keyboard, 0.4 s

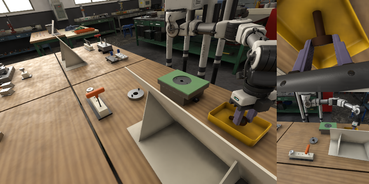R 325 383 330, 1 100 -1, 99 -1 15, 35. Base. Camera 429, -6 56 83, 99 11 0

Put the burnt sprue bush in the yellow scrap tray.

> f7 s3 x35
